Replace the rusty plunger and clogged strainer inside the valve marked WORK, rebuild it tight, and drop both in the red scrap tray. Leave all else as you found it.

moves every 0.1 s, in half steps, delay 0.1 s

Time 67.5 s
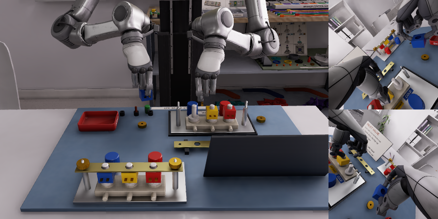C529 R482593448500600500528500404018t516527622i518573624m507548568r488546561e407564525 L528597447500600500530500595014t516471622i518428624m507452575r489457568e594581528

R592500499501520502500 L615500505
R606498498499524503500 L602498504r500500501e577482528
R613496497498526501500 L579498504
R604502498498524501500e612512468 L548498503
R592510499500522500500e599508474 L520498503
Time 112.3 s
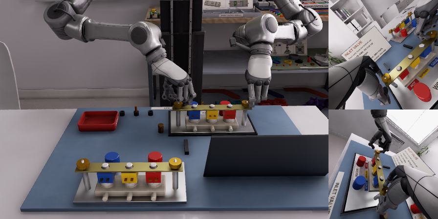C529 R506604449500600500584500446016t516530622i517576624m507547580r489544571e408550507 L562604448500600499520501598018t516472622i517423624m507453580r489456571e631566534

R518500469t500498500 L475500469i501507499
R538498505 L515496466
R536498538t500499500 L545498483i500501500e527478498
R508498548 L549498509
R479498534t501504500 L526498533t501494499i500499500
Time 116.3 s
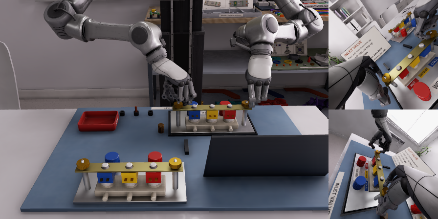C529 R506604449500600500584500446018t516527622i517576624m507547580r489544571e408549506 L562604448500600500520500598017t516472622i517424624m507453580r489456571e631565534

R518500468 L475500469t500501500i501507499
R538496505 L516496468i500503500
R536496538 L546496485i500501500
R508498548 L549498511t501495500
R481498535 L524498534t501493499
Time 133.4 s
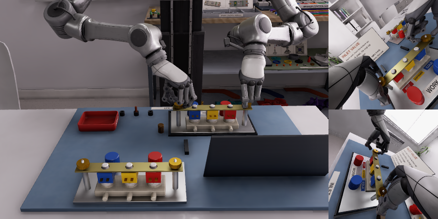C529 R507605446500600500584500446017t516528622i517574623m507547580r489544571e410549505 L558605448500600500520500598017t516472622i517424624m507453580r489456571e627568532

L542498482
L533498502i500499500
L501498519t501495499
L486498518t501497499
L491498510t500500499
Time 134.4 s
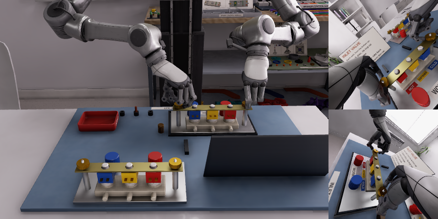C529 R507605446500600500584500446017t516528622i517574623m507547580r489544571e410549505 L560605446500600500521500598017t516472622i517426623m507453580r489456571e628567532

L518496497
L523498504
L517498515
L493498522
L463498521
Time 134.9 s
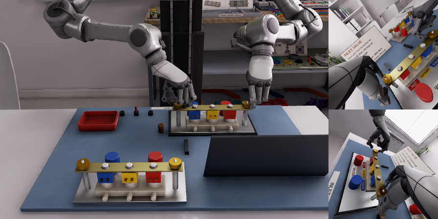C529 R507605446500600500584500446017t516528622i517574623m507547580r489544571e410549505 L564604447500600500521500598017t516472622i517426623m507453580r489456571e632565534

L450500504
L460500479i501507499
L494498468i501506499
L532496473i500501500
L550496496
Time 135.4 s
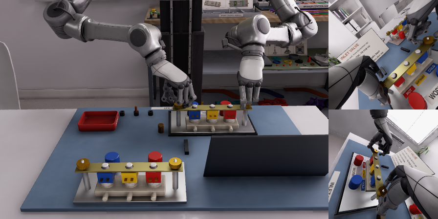C529 R507605446500600500584500446017t516528622i517574623m507547580r489544571e410549505 L557604445500600500521500598017t516473622i518427623m507453580r489456571e626567530

L541498523t501495500
L504500537
L463498531
L449498507e471512479
L460500479
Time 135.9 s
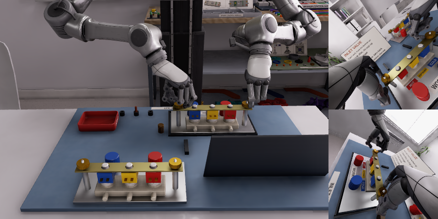C529 R507605446500600500584500446017t516528622i517574623m507547580r489544571e410549505 L562604448500600500520500598019t516472622i517421625m507453580r489456571e630567534

L496498467i501505499
L535498474i500501500
L550496496
L540496521
L502500538
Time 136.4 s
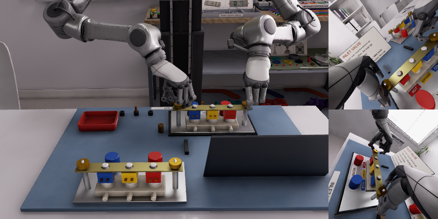C529 R507605447500600500584500446017t516528622i517574623m507547580r489544571e410549505 L562604444500600500520500598018t515475623i517427624m507453580r489456571e629565531

L464500533
L451498506
L460498479
L496498467i501505499
L535498474i500501500
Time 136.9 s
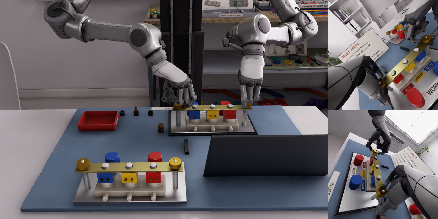C529 R507605446500600500584500446017t516528622i517574623m507547580r489544571e410549505 L557604447500600500520500598017t516472622i517426624m507453580r489456571e626568531

L550498496
L541498523e535486525
L504500537t501497499
L463498531t500499500
L449496507
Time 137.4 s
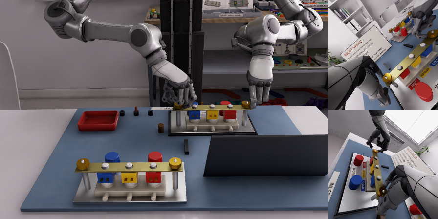C529 R507605446500600500584500446017t516528622i517574623m507547580r489544571e410549505 L564604447500600500521500598017t516472622i517426624m507453580r489456571e631565534

L460500481i501506498
L496498467i501505498
L534498472i500501500
L548496497
L541498523t501495499
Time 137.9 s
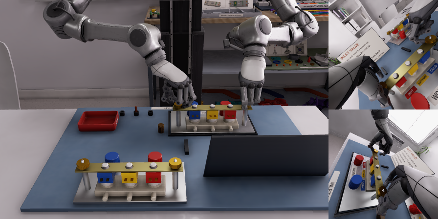C529 R506605446501600500584500446017t516528622i517574623m507547580r489544571e410549505 L559604444500600501521499598021t515477623i518427623m507453580r489456571e627566530

L504500537t501497499i500499500
L465498531t500499500
L449498507
L460500479i501506498
L496498467i501506499
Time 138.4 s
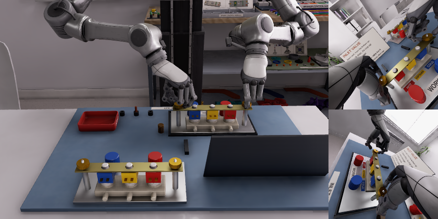C529 R507605446500600500584500446017t516528622i517574623m507547580r489544571e410549505 L558604448500600500520500598018t516472622i517422625m507453580r489456571e628568533

L535496474i500501500
L550498496t500499499e534480510
L540498521e535486525
L504498537t501497499
L464498533t500499500
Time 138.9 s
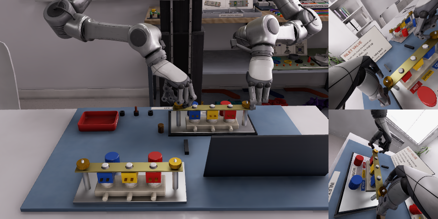C529 R507605446500600500584500446017t516528622i517574623m507547580r489544571e410549505 L564604445500600500521500598017t516473622i517426624m507453580r489456571e631565533

L449498507
L460500479i501506498
L496498467t500501500i501505498
L534498472i500501500
L550498496
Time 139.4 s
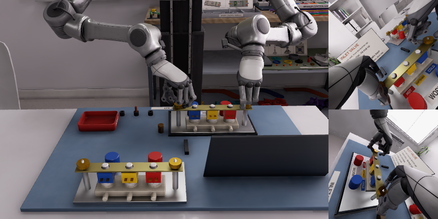C529 R507605446500600500584500446017t516528622i517574623m507547580r489544571e410549505 L557604445500600500521500598017t516473622i517426623m507453580r489456571e626567530

L541498523t501494499
L504498537
L465498531t500499500
L450498509
L460500481i501506498
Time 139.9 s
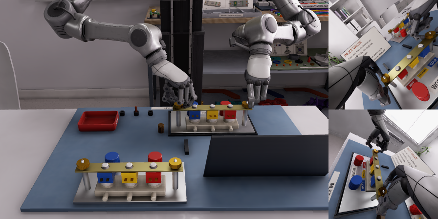C529 R507605446500600500584500446017t516528622i517574623m507547580r489544571e410549505 L561604448500600500520500598019t516472622i516421625m507453580r489456571e629567534

L496498467i501505498
L534496472i500501499e520478486
L548498497
L540498521i500499501
L504500537t501497500
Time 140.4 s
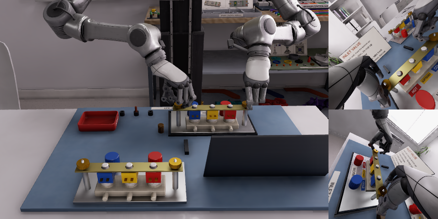C529 R507605447500600500584500446017t516528622i517574623m507547580r489544571e410549505 L562604444500600500520500598018t515475622i518427623m507453580r489456571e629565531

L465498531t500499500
L449498507
L460498479i501506498
L496498467i501505498
L534498472i500501500
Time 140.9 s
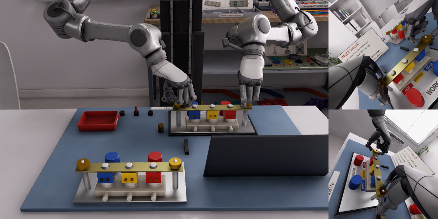C529 R507605446500600500584500446017t516528622i517574623m507547580r489544571e410549505 L557604447500600500520500598017t516472622i517425624m507453580r489456571e626568531

L548498486
hold
L510498498t501495499
Lt500498500
hold
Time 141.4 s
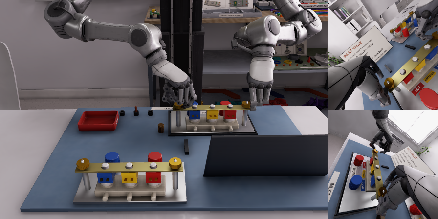C529 R507605446500600500584500446017t516528622i517574623m507547580r489544571e410549505 L563604442500600500521500598017t516473622i518426624m507453580r489456571e629565531

hold
L502498523
L502500540
L479500540t500501500
L455498522
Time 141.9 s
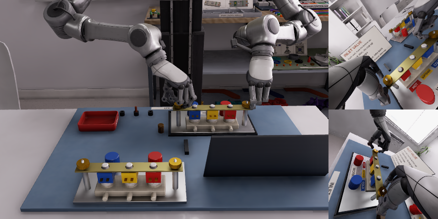C529 R507605446500600500584500446017t516528622i517574623m507547580r489544571e410549505 L563604446500600500521500598016t516472623i517426624m507453580r489456571e631566534

L452498493500502500500
L475498469i501508498e479496463
L515498466e508482476
L547498482i500500499
L549496509t501496499i500499500
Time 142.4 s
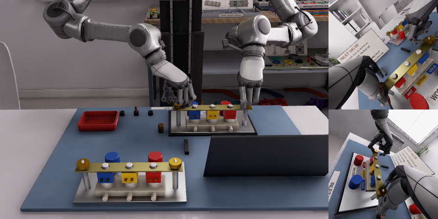C529 R507605446500600500584500446017t516528622i517574623m507547580r489544571e410549505 L557605444500600500521500598020t515476623i517427624m507453580r489456571e626567530

L523498532t501494499
L482500537t500498499
L455498522
L453498495t500501500
L474498471i501507498
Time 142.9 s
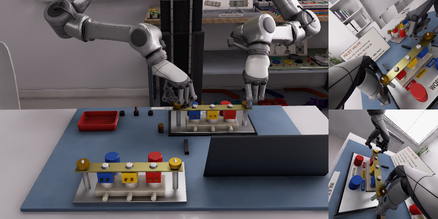C529 R507605446500600500584500446017t516528622i517574623m507547580r489544571e410549505 L560604448500600499521501598019t516472622i516420625m507453580r489456571e629567534

L515498466
L547498482i500501500
L549498509t501496500
L523498532i500499500
L482500537
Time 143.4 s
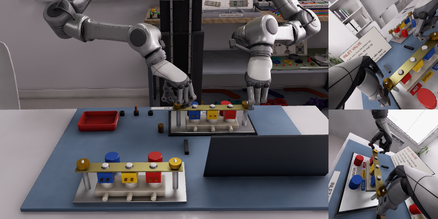C529 R507605446500600500584500446017t516528622i517574623m507547580r489544571e410549505 L563604444500600500521500598018t516474622i517427623m507453580r489456571e630566532

L455498522
L453498495e470508471
L474498471i501507499
L515498466
L547498482i500501500
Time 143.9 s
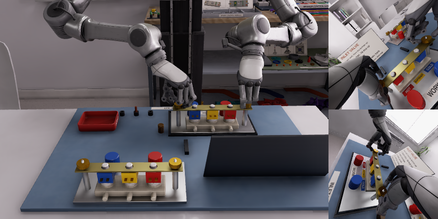C529 R507605446500600500584500446017t516528622i517574623m507547580r489544571e410549505 L556604446500600500521500598016t516472622i517426623m507453580r489456571e626568530

L549496509i500499500
L525498531
L482500537
L455498522
L453498495
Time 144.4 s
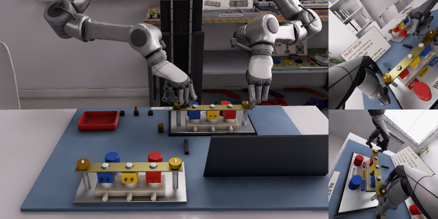C529 R507605446500600500584500446017t516528622i517574623m507547580r489544571e410549505 L563604448500600499521501598018t516472622i517423624m507453580r489456571e630566535

L474500471i501507499
L515498466
L544498481i500501500
L533498502i500499500
L501498519t501494499e507498506
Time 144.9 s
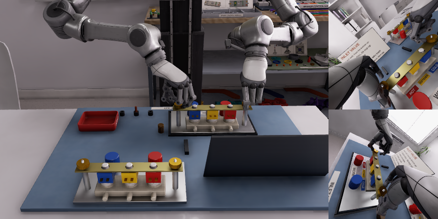C529 R507605447501600500584500446017t516528622i517574623m507547580r489544571e410549505 L560604444500600500521500598021t515477623i518427624m507453580r489456571e628567531

L486498520
Lt500499500
Lt500501500
hold
hold
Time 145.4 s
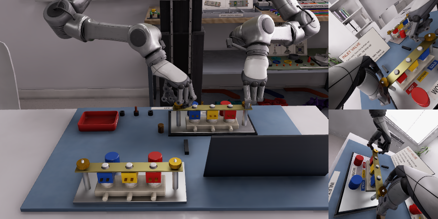C529 R507605446500600500584500446017t516528622i517574623m507547580r489544571e410549505 L560604446500600500521500598016t516472622i518426624m507453580r489456571e629567532

Rt500502500i500499500 Lt500498500i500502500
Rt501505500i501495501 Lt501495500i501505500
Ri501492501
Rt501505500i500498500 Lt501495500i500501500
Rt500501500i500498499 Lt500497499i500504499
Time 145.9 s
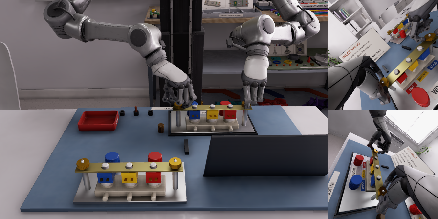C529 R507605446500600500584500446012t516531622i518571625m507547580r489544571e410549505 L560604446500600500521500598012t516469622i518428624m507453580r489456571e629566532

Rt500507498i501492496m500500499r500500499 Lt501490497i501510496m500500497r500500498
Rt501513496i502485494m500500496r500500497 Lt501484494i503517492r500500497
Rt502518493i504481491 Lt501483494i503518492m500500496
R499498503500506500500t501517494i503482492m500500497r500500497 L499498503500506500500t501482494m500500497r500500497
R499498503500536500500t501518494i503482492m500500497r500500497 L499498503500534500500t501483495m500500497r500500497
R500498504500568500500t501512497i502487495m500500497r500500497 L499498503500566500500t501483495m500500497
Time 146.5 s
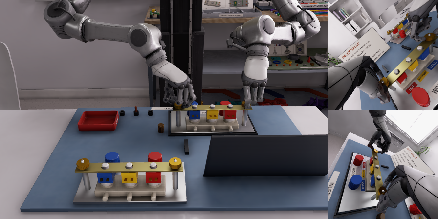C529 R507605446500600500583500445010t517533622i519570623m507547576r489544568e410549505 L560605446500600500523500597010t517468622i518430623m507453576r489456568e629566532

R499498503498584501500t501514496i503486494m500500497r500501497e551578544 L501498502500584500500t501483495m500500497r500499497
R501498502498584501500t501516495i503484493m500500497r500501497 L501496502501582502500t501484495m500500497r500499497
R501498502498570501500t501518494i502482492m500500497r500501497 L502496499501568502500t501484495m500500497r500499497
R501498502498552501500t501518494m500500497r500501497 L502496499501550502500t501484494m500500497r500499497
R499498503499528503500t502518493m500501497r500501497 L502496499499530503500t501484494m500499497
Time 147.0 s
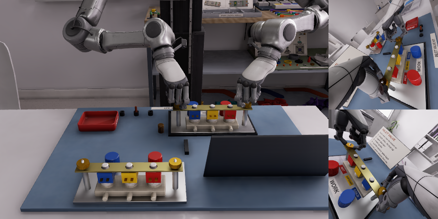C529 R507605447501600500535500406010t517533622i519570623m507547571r489545563e421566515 L560605446501600500575499566009t517467622i518430623m507453571r489455563e642548523

R499498503501512502500t501518493r500501498 Lt501484494r500499498
Rt501518493r500501499 Lt501483494r500499499
Rt501518494 Lt501484494
Rt501514496i502487495 Lt501488496i503513495
Rt500505499i501495499 L500498500t500496499i501505499
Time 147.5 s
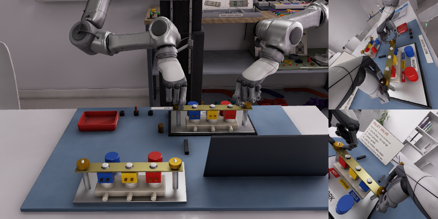C529 R506605446500600500522500403010t517533622i518569623m507548568r489546560e425568516 L560604446500600500583500556010t517467622i518430624m507452568r489454560e643544521

R503500503t500499500i500501500 L500500500499502498500t500501500i500499500
hold
Rt500499499 Lt500501500
R501498502i500501500 L501498502t500501500i500499500
R501492502t500498500i500502500 L501492502t500503500i500497500
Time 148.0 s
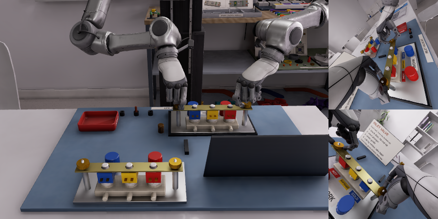C529 R507605447500600500522500402014t516530622i518572624m507548568r489547560e425568516 L560605446500600500583500556012t517469622i518428624m507452568r489454560e643544520

R499476503t499496500i499505500m500499504r500498503 L499478503t499506500i499495500m500501504r500502503
R495464504t499495500m500499507r500497507 L492464501500498500500t499505500m500501507r500503507
R470468518500498500500t500497500i500502500m500498508r500497507e468488501 L461466498500492500500i500499500m500502508r500502508
R445480534m500500507r500499506e442490522 L423476495500484500500m499500507r500501506
R423500545500496500500m500500505r500500504e427494543 L397488495500478500500m499500505r500500504
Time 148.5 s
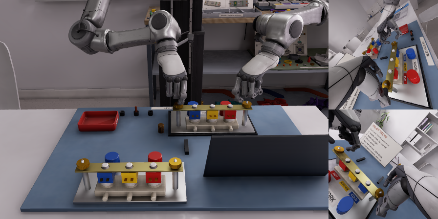C529 R505600448500600500523500403020t516525622i517576624m507547575r489544566e423567515 L558599446500600500582500558020t516474622i517423624m507453574r489456566e643543519

R420514548r500500503e425494557 L389494496500476500500r500500503
R421524550500496500500 L389498496500476500500m500500502
R423526549500496500500m500500501 L388498494498476501500i500501500
R423528549500496500500r500500501 L388500494497474499500
R426530548500496500500 L390500493497474499500
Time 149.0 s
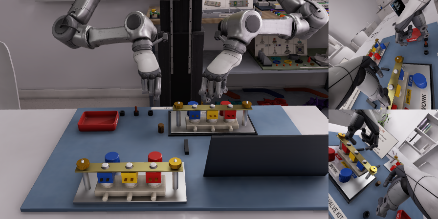C529 R485603460500600500526500403020t516526622i518576624m507547580r489543571e404565530 L531598444500600501568500573019t516474622i517424624m506453580r489456571e621557511

R435536542 L390498493498476501500
R448540533500498500500 L390500493498476501500
R471538520 L397516495500478500500e388520483
R490528508 L411536496500480500500e401518493
R501514502 L441564497497486499500e431520510
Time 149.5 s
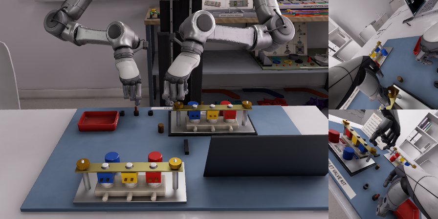C529 R471612469500600499528499404020t516526622i518576624m507547580r489543571e392563546 L502599441500600501551499586019t516474622i517425624m506453580r489456571e592566505

R503504501 L470578499498492501500e459522520
L493568503
L501542504498500501500
L503520503
hold
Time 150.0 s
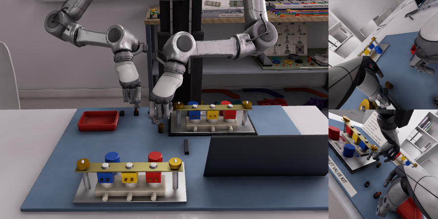C529 R470614469500600500528500404020t516526622i518576624m507547580r489543571e392563547 L494614441500600500545500590019t516474622i517425624m506453580r489456571e581570508

hold
hold
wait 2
R503498501 L504498500
R505498502 L504498499
hold
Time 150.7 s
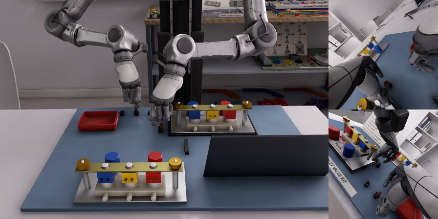C529 R470614469500600500528499404020t516526622i518576624m507547580r489543571e392563547 L494615441500600500545500589019t516474622i517425624m506453580r489456571e581570508

L503498501
hold
hold
R501518502t500503500i500496500 L501516502t500496500i500504500
R501534502t501505500i500495500e504504500 L501530502t501495500i501506500
R501528502i501495500e504504499 L501526504t501495500
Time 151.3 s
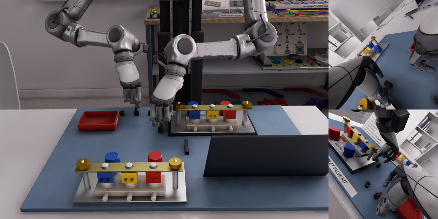C529 R471616469500600500528500404019t516526622i518575624m507547580r489543571e393564547 L494616440500600500545500589018t516474622i517425624m506453580r489456571e581570509

Rt501505500i501495500e501500497 L501508502t501495500i501506500
Rt501504500i501495500 Lt501495500i500506500
Rt501504500i500495500 L501496502t501495500i500506500
Rt501504500i500495500 Lt501495500i500506500
Rt500504500i500495500 Lt500498499i500503498
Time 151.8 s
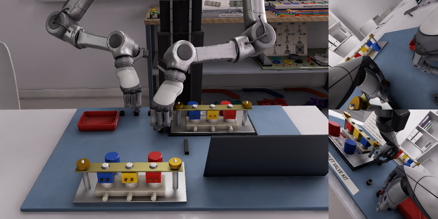C529 R471619469500600500528500404008t517533622i519567624m507547580r489543571e393564547 L494620441500600500545500589006t517466622i518434624m507453580r489456571e581571510

Rt501504501i501495500 Lt500496499i501505497m500500498r500500498
Rt501504501i501494500 L501494502m500500496r500500497
Rt501505500i501494500 L501470502t500495499i501505498
Rt501506500i500494500 L503446501m500500497r500500497
Rt500503499i500498498 L503444501m500500497r500500497
